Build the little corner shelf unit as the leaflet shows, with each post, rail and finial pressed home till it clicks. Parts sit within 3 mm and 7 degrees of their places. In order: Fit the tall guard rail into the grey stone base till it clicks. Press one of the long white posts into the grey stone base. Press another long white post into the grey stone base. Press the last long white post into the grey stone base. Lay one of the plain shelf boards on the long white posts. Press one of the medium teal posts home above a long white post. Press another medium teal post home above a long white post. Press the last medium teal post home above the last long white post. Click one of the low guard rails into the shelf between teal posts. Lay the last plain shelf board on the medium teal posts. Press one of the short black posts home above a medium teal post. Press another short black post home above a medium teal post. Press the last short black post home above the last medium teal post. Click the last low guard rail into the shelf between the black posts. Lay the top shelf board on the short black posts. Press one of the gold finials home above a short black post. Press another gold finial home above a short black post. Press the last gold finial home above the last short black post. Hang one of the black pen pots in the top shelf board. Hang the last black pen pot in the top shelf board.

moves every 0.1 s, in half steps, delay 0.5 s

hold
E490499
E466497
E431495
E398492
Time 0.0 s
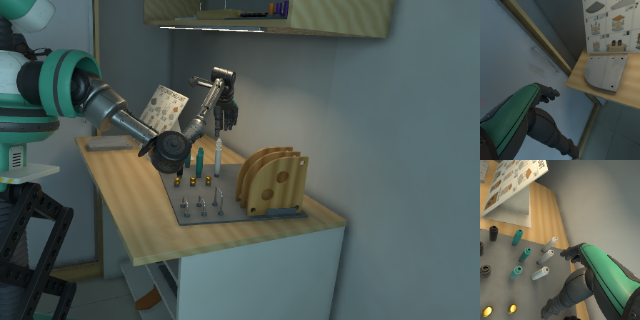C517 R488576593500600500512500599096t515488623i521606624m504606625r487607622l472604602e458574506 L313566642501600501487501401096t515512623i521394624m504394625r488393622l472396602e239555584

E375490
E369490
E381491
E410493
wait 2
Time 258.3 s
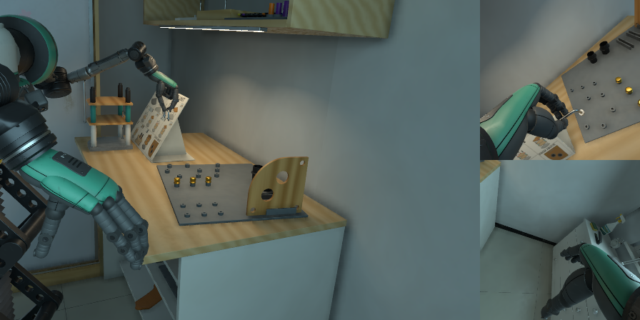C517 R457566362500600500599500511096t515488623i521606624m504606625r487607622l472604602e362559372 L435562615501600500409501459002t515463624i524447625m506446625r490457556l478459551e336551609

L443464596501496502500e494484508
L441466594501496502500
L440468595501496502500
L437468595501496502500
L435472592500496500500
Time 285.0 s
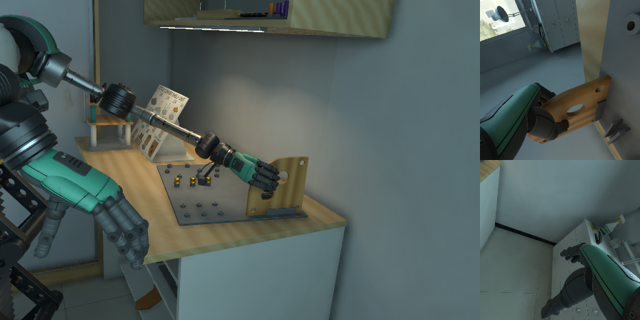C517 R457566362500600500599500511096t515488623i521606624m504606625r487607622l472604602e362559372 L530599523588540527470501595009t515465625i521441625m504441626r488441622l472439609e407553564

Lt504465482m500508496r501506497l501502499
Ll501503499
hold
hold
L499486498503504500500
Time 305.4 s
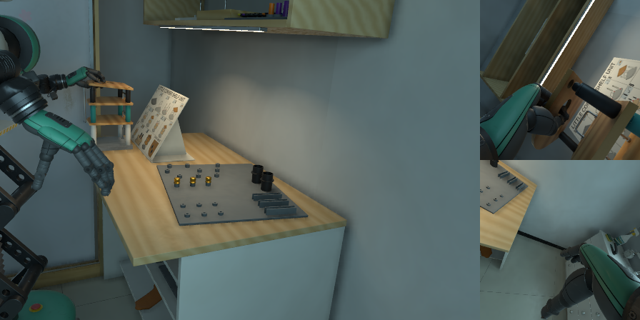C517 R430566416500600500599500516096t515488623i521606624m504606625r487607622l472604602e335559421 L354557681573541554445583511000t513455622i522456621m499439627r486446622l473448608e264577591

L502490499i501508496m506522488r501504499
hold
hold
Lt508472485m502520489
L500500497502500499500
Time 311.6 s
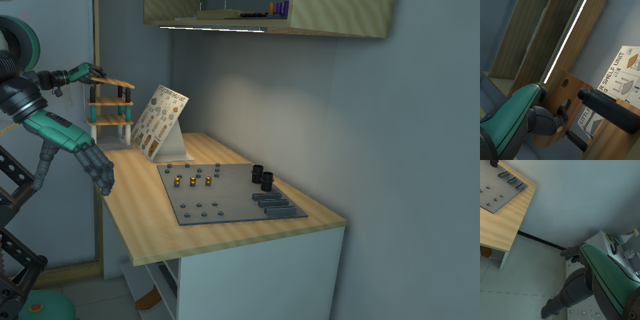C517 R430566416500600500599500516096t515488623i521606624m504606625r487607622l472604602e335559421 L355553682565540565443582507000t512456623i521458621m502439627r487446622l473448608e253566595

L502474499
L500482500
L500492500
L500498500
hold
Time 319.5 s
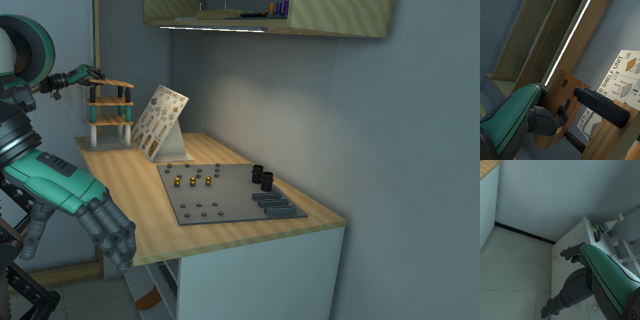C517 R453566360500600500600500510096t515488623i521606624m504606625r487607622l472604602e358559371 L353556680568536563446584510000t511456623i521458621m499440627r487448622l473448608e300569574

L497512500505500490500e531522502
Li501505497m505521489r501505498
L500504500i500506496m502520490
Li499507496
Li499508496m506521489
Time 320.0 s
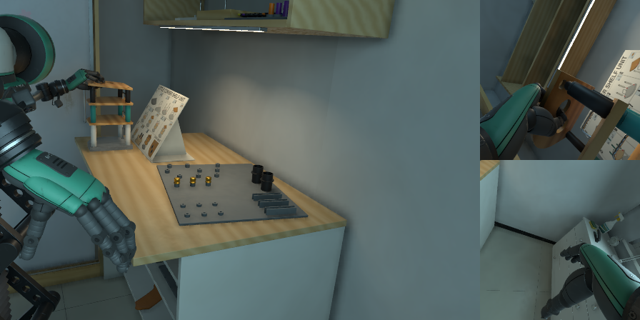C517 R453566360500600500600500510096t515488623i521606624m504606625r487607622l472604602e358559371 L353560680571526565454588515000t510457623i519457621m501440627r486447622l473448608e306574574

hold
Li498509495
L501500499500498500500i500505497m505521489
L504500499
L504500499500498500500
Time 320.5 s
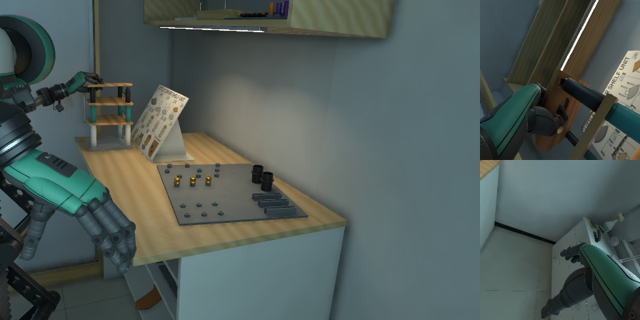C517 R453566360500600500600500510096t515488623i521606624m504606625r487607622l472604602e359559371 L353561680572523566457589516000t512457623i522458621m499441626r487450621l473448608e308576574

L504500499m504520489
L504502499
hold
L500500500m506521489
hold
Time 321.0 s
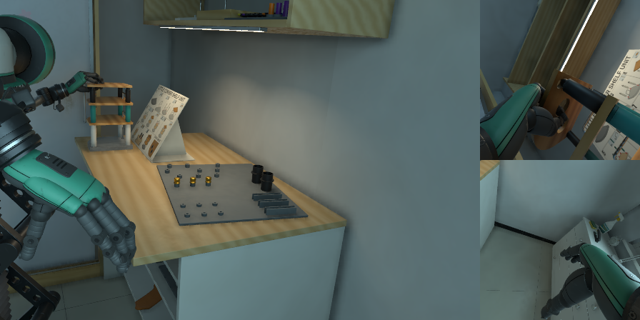C517 R453566360500600500600500510096t515488623i521606624m504606625r487607622l472604602e359559371 L353560680571522567457589516000t510457623i519457621m501440627r486448622l473448608e309576573

hold
Lm504520490
hold
L500500500500498500500
L500502500500498497500m506521489
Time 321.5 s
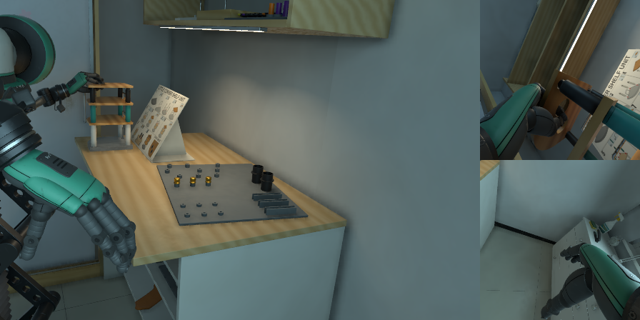C517 R453566360500600500600500510096t515488623i521606624m504606625r487607622l472604602e359559371 L354561680571522567457589516000t510457623i519457621m501441627r486448622l473448608e309577573

L500504500502498496500
L500504500502498496500
Lm503519490
hold
L499500499500500500500
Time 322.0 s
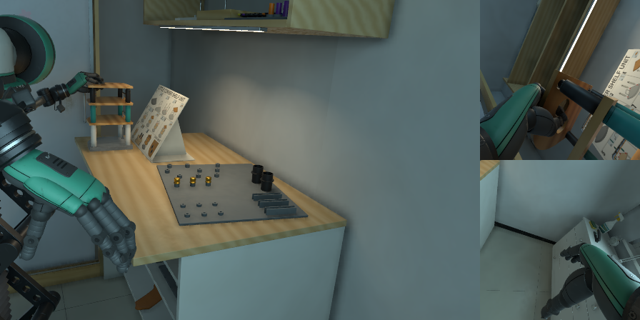C517 R453566360500600500600500510096t515488623i521606624m504606625r487607622l472604602e359559371 L354561680570522568457589516000t510457623i519457621m499441627r486448622l473448608e310577572

Lm506521489
L500500500
hold
Lm503519490
hold
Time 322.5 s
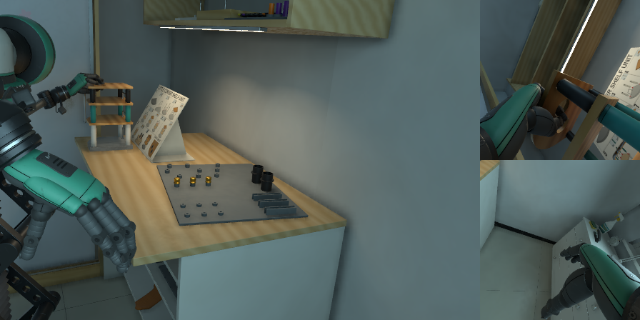C517 R453566360500600500600500510096t515488623i521606624m504606625r487607622l472604602e359559371 L354561680570519569459590516000t510457623i519457621m499441626r486448622l473448608e311578572

Lt505479491i501501500m503517492r501505498l499499501
L499498499t504486495i501498501m505515494r501504499
L497498497t502493498i500499501m503508497r501502499
L497498494t499499500i499500500m498500500r500500499l501501499
L499498493t499500499m499499499r500499500l501500499
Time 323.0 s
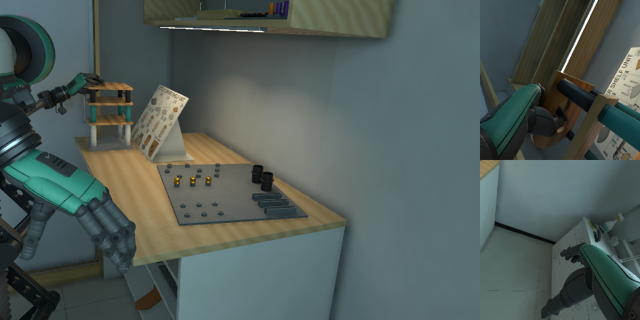C517 R453566360500600500600500510096t515488623i521606624m504606625r487607622l472604602e359559371 L354561680570519569459590517000t510457623i519457621m500441627r486447622l473448608e311578572

L499498493t500500499i500498499m499498499r500498500l500499499
L500498494t501498499i500499500m500501500r500501500l500499500
Lt502498499i500498500m499500500r500500499
Lt503505500i499491502m500496499r500493500l499493501
Lt506510501i500485503m502493499r501487499l499488501
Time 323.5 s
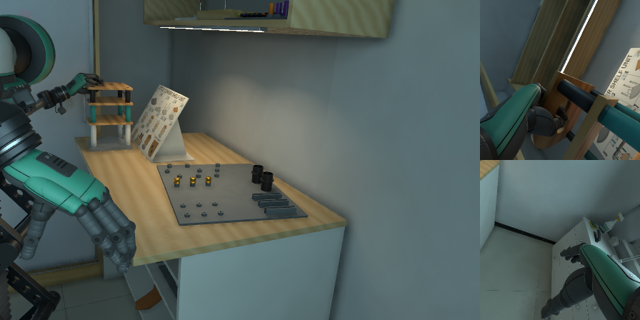C517 R453566360500600500600500510096t515488623i521606624m504606625r487607622l472604602e359559371 L354561679570519569459590516000t509459624i519457621m500440627r486447622l473447609e311578571

Lt506510501i500484504m503496499r501491499
Lt504506501i502487503m503500499r501495500l500493500
Li502490503m503502500
hold
Li501498500
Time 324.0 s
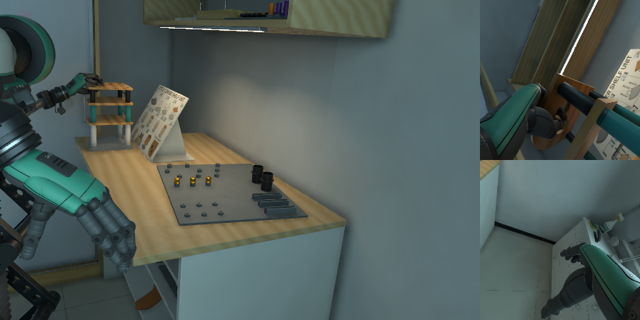C517 R453566360500600500600500510096t515488623i521606624m504606625r487607622l472604602e359559371 L354561678570519569459590516003t509463623i519452621m499437626r486442622l473443609e311579570

hold
Li500501499
L499500501i500501500
hold
hold
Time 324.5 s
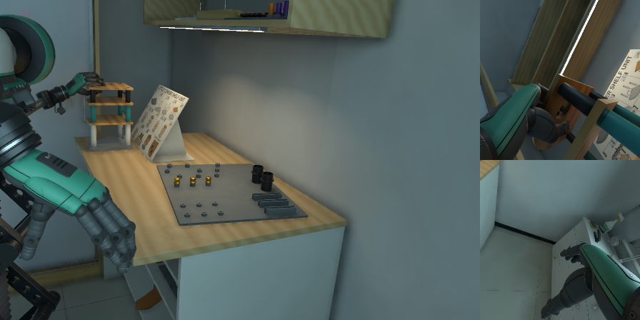C517 R453566360500600500600500510096t515488623i521606624m504606625r487607622l472604602e359559371 L354561678570519569459590516021t515471624i521435625m504435626r487435622l473433609e311579570

hold
L501496499t500506500i500494500m500494499r500494500l500494500
L501492499t500509500i500491500m500491499r500491500l500491500
L500492500m500492500
L497494500
L486494494
L474496486
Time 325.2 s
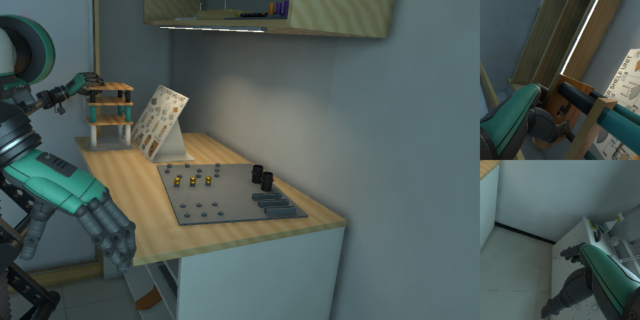C517 R453566360500600500600500510096t515488623i521606624m504606625r487607622l472604602e359559371 L354561678570519569459590516022t515472624i521435625m504434626r487434622l473432609e311579570

L464498481
L460498477
L451498472e477496475
L439500468
L431498465e487502474
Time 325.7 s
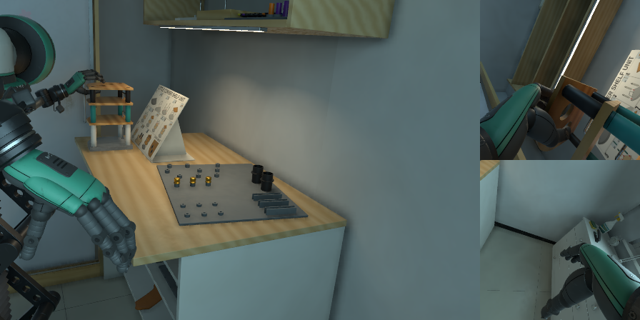C517 R453566360500600500600500510096t515488623i521606624m504606625r487607622l472604602e359559371 L351560677570520569459590516038t514479624i521427625m504427625r487426622l473424609e309578569

L434496465e505510479
L448498472e513512488
L464498481
L484500491
L495500497
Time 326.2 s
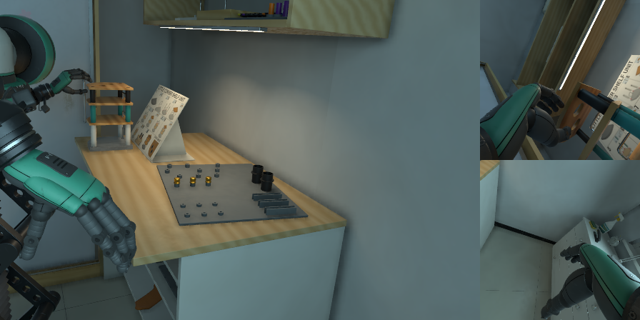C517 R453566360500600500600500510096t515488623i521606624m504606625r487607622l472604602e359559371 L338559669570520569459590516038t514480624i521427625m504427625r487426622l473424609e305578563

hold
L500500500
hold
Lt500501501i500498501
Lt500508502i500490502m500495501r500506498l500501500
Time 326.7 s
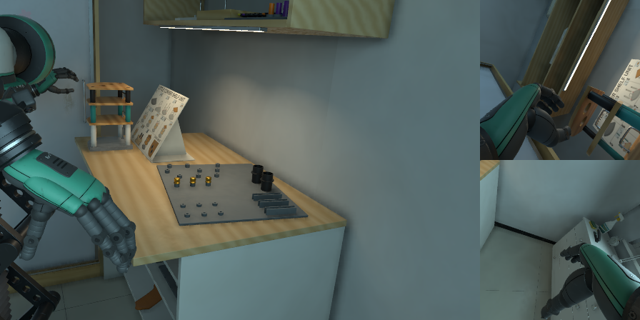C517 R453566360500600500600500510096t515488623i521606624m504606625r487607622l472604602e359559371 L330559665570520569459590516038t514480624i521427625m504427625r487426622l473424609e306580561

Lt500519502i501479502m501484502r501520487l503515496
Lt501527499i502476499m502474500r502531467l506533481
Lt501524497i502479497m502474499r502526454l506533463
Lm501483498r501513463l502519459
Lm501492499l500505472
Lr501500495l500500490
Li500499500r501500498l501500498
L508498490t500495501i500509501m500505500r500499496l501499497
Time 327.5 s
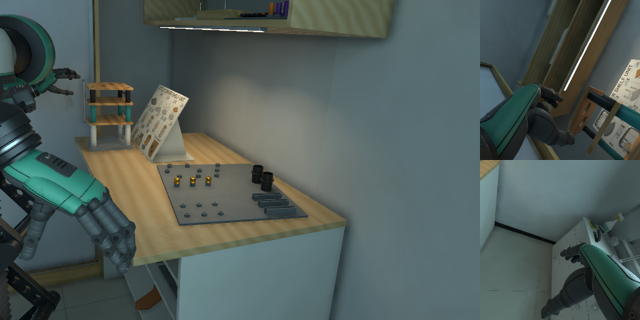C517 R453566360500600500600500510096t515488623i521606624m504606625r487607622l472604602e359559371 L330559665570520569459590516083t515502626i523403627m505406627r489454598l477450597e306580561

L523492474497504503500t500489501i500515501m500511500
L542488451493508504500t500488501m500511500
L559482434490512507500t500487500i500510500m500511500r500500499
L569480422487516506500t500488500i500512500m500512500
L575480416485518508500t500487500i500512500m500512500
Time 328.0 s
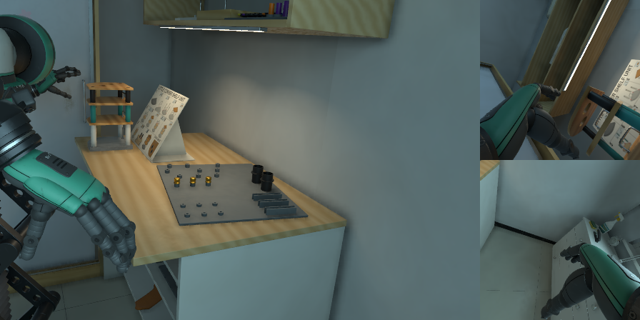C517 R453566360500600500600500510096t515488623i521606624m504606625r487607622l472604602e359559371 L330559665570520569459590516096t515512623i524394624m507394626r490460569l479461563e306580560

L578482416482522510500t500487500i500511500m500512500e503504452
L578484416479524513500t500489500i500505500m500512500e520514469
L578486419478526514500t500492500i500505500m500505500e536520484
L578490422478528514500t500498500i500504500m500506500e544524495
L579492426476530516500t500498500e548522505
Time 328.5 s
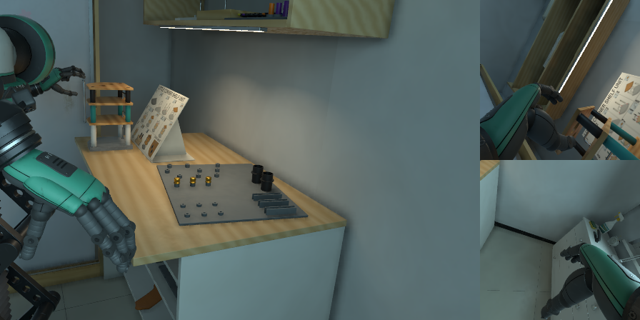C517 R453566360500600500600500510096t515488623i521606624m504606625r487607622l472604602e359559371 L343555650574528561456589512063t515493624i523417626m506412626r490460566l479461560e305582547

L576498432476528519500t500498499m500504499e543520512
L576502435478528520500t500499500m500501500e511504512
L574508436479528522500t500499500
L576512437480528523500
L575518440480528523500
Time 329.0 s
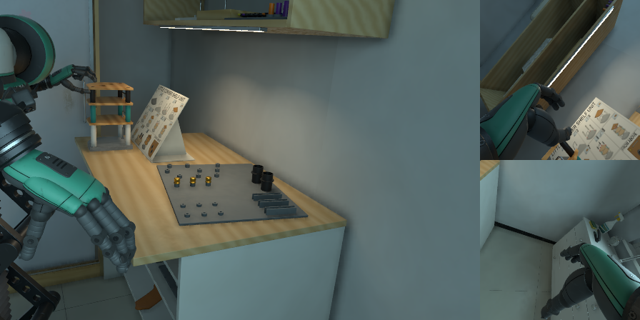C517 R453566360500600500600500510096t515488623i521606624m504606625r487607622l472604602e359559371 L363553629580546538448585506039t515480624i523427626m506426626r490460566l479461560e314586542

L577522442482526525500
L580526442483526526500
L582530445486526529500
L585536445489526529500
L585544445490524531500
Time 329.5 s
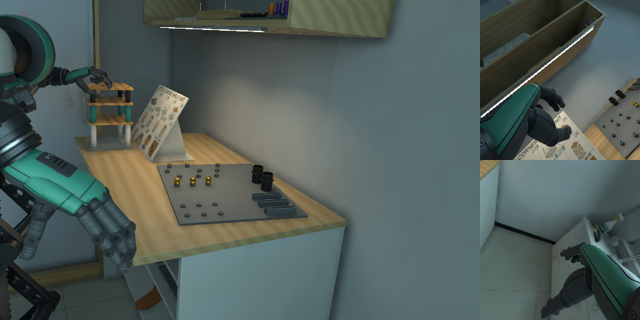C517 R453566360500600500600500510096t515488623i521606624m504606625r487607622l472604602e359559371 L382555612575565508434575505036t515479624i523428626m506427626r490460566l479461560e313586546

L588548445494522532500
L589552447497520532500
L591556448501518531500
L589562450505514530500e553490568
L590564451510512529500
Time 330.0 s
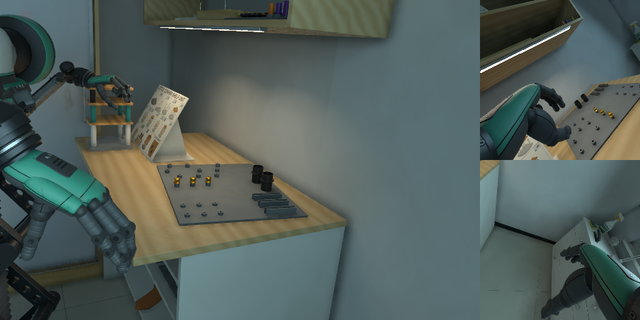C517 R453566360500600500600500510096t515488623i521606624m504606625r487607622l472604602e359559371 L402563597557581484420559512036t515479624i523428626m506427626r490460566l479461560e312583560

L589566452511508528500
L587568454514506525500
L584570456517504519500
L584572456520500517500e580498517
L583572458522498515500e582504502
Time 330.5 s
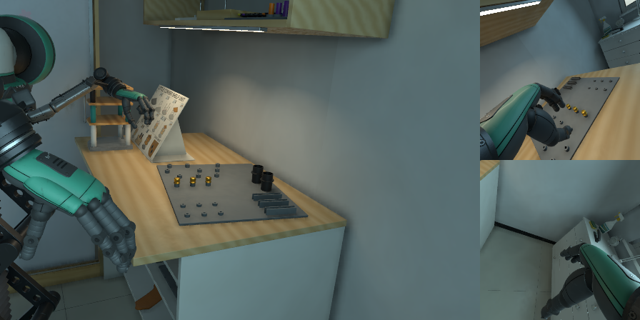C517 R453566360500600500600500510096t515488623i521606624m504606625r487607622l472604602e359559371 L424578583529593476410535525036t515479624i523428626m506427626r490460566l479461560e323580578

L579570459522498513500
L561564469518498508500
L538554482511498503500
L516538494
hold
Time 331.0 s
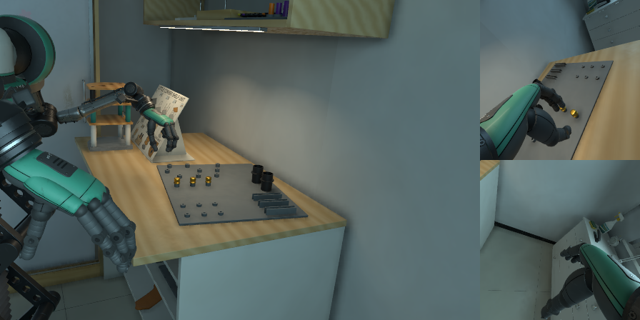C517 R453566360500600499600500510096t515488623i521606624m504606625r487607622l472604602e359559371 L445595571509599488406512532036t515479624i523428626m506427626r490460566l479461560e342578586

L499506501501500499500
hold
hold
L498514507
L497528511500498500500t500498500i500502500m500502500
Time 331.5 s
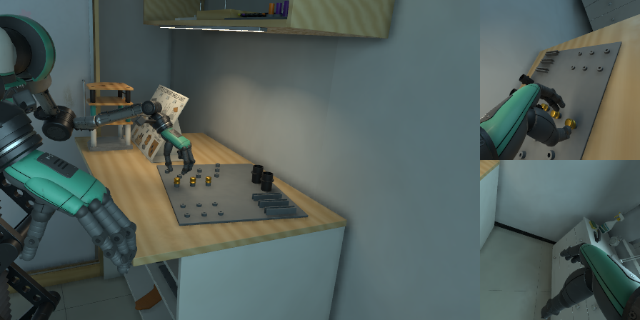C517 R453566360500600500600500510096t515488623i521606624m504606625r487607622l472604602e359559371 L456608566503600498405503532036t515478624i523428626m506427626r490460566l479461560e351580583

L495536510t500496499m500503499
L498532504t500499500m500502500
L499520501
hold
L500500500
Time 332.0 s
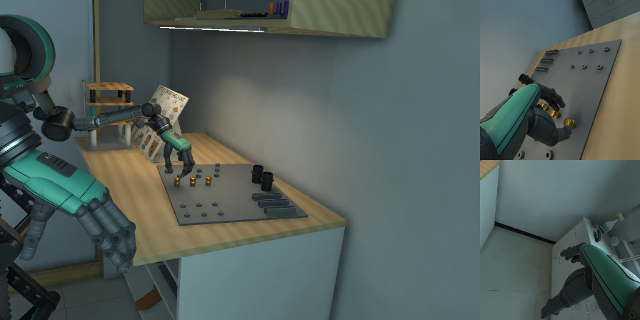C517 R453566360500600500600500510096t515488623i521606624m504606625r487607622l472604602e359559371 L455610567503600499405503532036t515478624i523428626m506428626r490460566l479461560e349580583

Lt500498500i500503500m500503500
Lt500496500i500505500m500506500
Lt500496500i500505500
Lt500496500i500506500m500506500
Lt500496500i500506500m500506500
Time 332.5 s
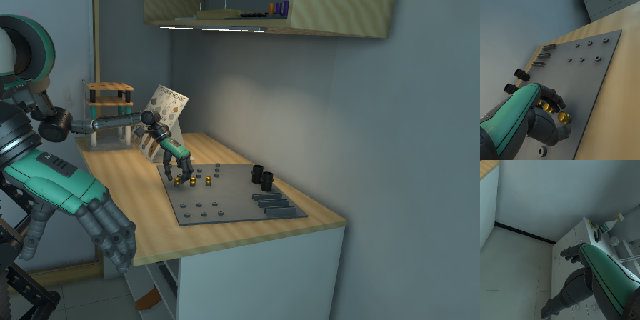C517 R453566360500600500600500510096t515488623i521606624m504606625r487607622l472604602e359559371 L455615568503600499405504531032t515477624i523430626m506430626r490460566l479461560e348580583

Lt500496500i500506500m500506500
Lt500496500i500506500m500506500
Lt500501500m500501499
Lt500496499i500502499m500503498
Lt500491497i499503498m500504497r500500497l500500498
Lt501489497i499503498m500505498
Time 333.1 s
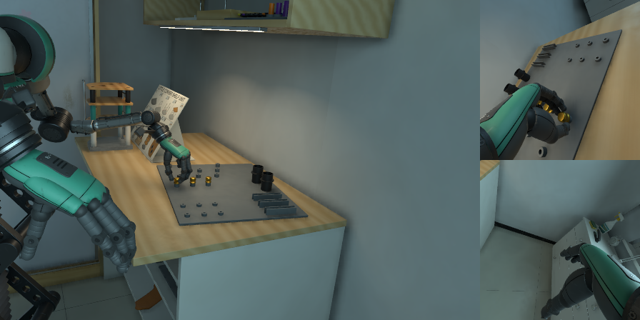C517 R453566360500600500600500510096t515488623i521606624m504606625r487607622l472604602e359559371 L455615568503600499405504531018t515471624i523439626m506439626r490460566l479461560e348580583

Lt500492498m500504499r500500497l501500497
Lt500494499r500500497
Ll501499498
Lm499505498r500500497l500500498
hold
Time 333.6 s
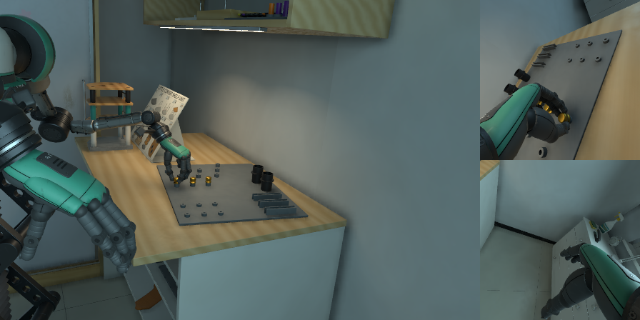C517 R453566360500600500600500510096t515488623i521606624m504606625r487607622l472604602e359559371 L455615567503600499405504531014t515470624i524441625m507441625r490460565l479460558e348581583

L499490501t501493498r500499497l500500498
L499474501
L492460512500496500500m500504498r500499498l500499498
L482458527500490500500
L468458548500482500500
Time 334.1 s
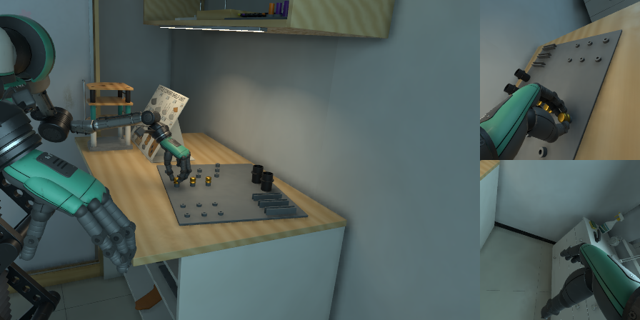C517 R453566360500600500600500510096t515488623i521606624m504606625r487607622l472604602e359559371 L455615568503600499405504531014t515470624i524441625m506441626r490460561l479460555e348581583

L455452564500474500500t500493498r500499499l500499499
L448446577500470500500e453492513
L445444582500468500500t500491498i499504499l500499499e454492509
L444444585499468501500t500490497m500505498r499499499e459492508
L444442585500468500500t500489497i499505498
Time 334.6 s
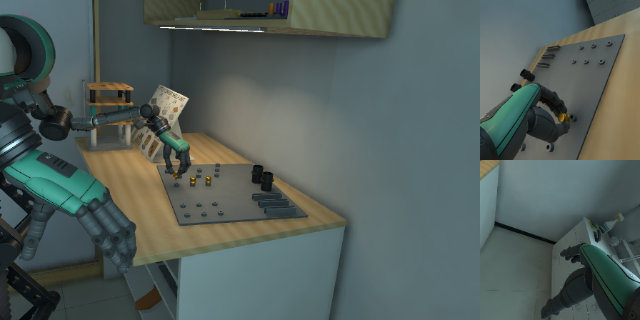C517 R453566360500600500600500510096t515488623i521606624m504606625r487607622l472604602e359559371 L452608571504600499404504527014t516470624i524441625m506441625r490459558l478459552e345579585

L444442585501468501500
L444442585501468501500t500490497
L446442586501468501500
L444444585500468500500
L444442585500468500500
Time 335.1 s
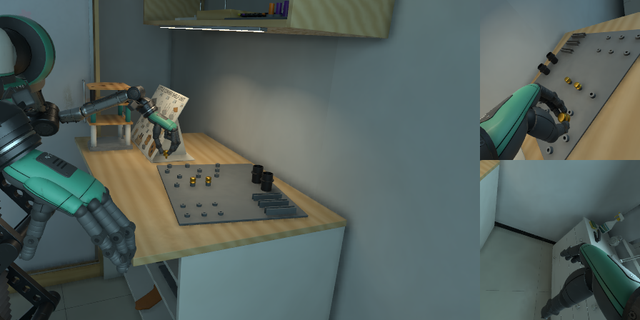C517 R453566360500600500600500510096t515488623i521606624m504606625r487607622l472604602e359559371 L439595591504600500400504500014t516469624i523441625m506441625r490458556l478458551e334577588

L444442585501468501500
L444442588501468501500
L444442588501468501500
L444442588500466500500
L444442588501466501500
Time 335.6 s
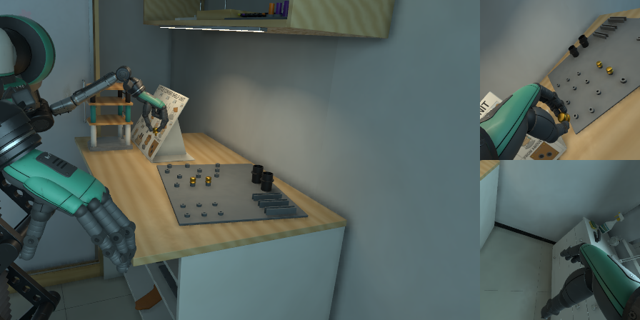C517 R453566360500600500600500510096t515488623i521606624m504606625r487607622l472604602e359559371 L425581613505600501404505473014t516469624i523441625m506441625r489458556l478458551e329574589

L444442588501466501500
L446442586501468501500
L444442585500468500500
L443442586500468500500
L443442586501468501500
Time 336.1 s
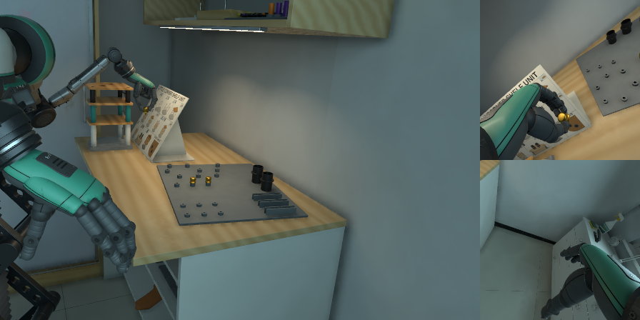C517 R453566360500600500600500510096t515488623i521606624m504606625r487607622l472604602e359559371 L410566634504600502416504447014t515469624i523441625m506441625r489458556l478458551e329570594

L444442588501466501500
L446444583503468500500
L448448579503468500500
L458468564501476501500
L475502541501484501500e494488505
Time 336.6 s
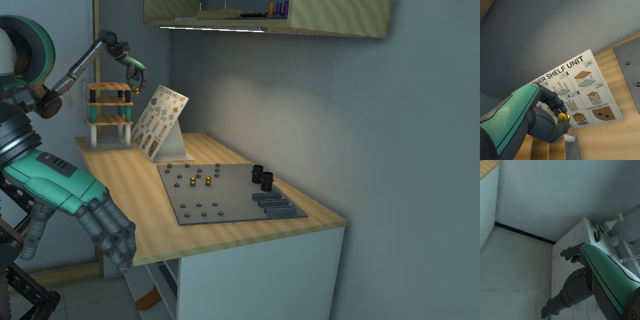C517 R453566360500600500600500510096t515488623i521606624m504606625r487607622l472604602e359559371 L396552656503600503434504425014t515469624i523441625m506441625r489458556l478458551e332562602

L489522518e489506494
hold
Lt499493499i500503500m500503499
hold
hold
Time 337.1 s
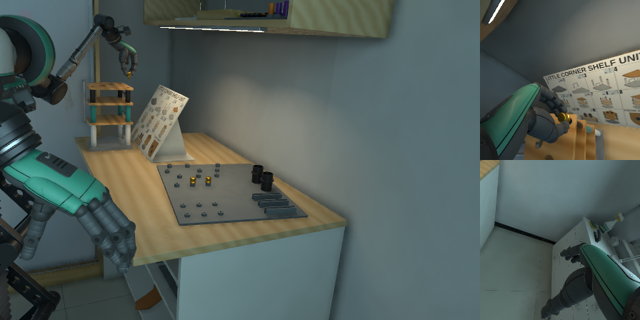C517 R453566360500600500600500510096t515488623i521606624m504606625r487607622l472604602e359559371 L384541675501600503454504411014t515469624i523441625m506441625r489458556l478458551e333552607

Lt500493498
hold
L501508501499500501500
L504518507495500507500
L505528509494500511500
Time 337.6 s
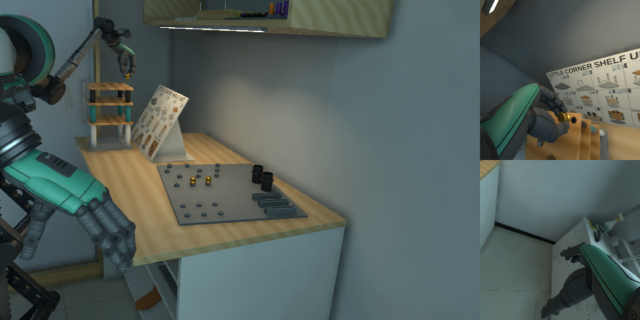C517 R453566360500600500600500510096t515488623i521606624m504606625r487607622l472604602e358559371 L383544676501600504456504411014t515470624i524441626m506440626r489458556l478458551e332553607

L505528509495500510500
L504524504498500507500
L503518503498500504500
L500514500
L500512500
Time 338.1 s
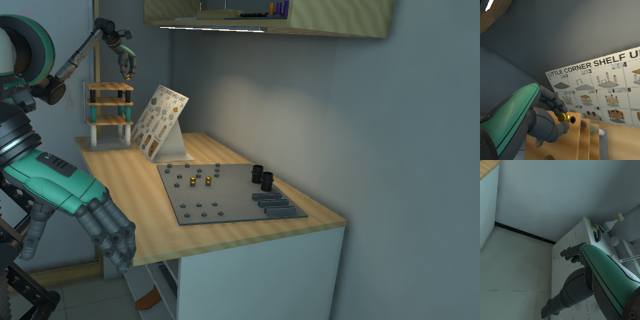C517 R453566360500600500600500510096t515488623i521606624m504606625r487607622l472604602e358559371 L383546677498600502455501410014t515470624i524441626m506440626r489458556l478458551e332553607

L500508500t502493498m500504498
hold
hold
hold
L500506500t501487496i499507497m499507497r500500501l501501501
